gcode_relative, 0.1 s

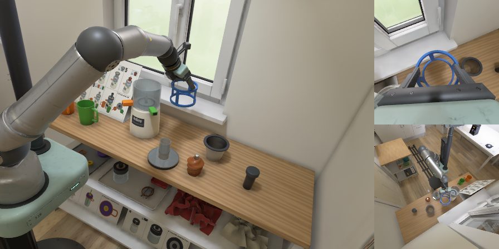R 266 628 303, 21 60 -77, 94 -34 0, 87. Camera 656 -303 749, -29 79 -54, 89 43 14

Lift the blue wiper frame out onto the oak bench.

G91 G1 X7.4 Y0.1 Z-22.9 A0.1 B-0.2 C-1.4 S109.9
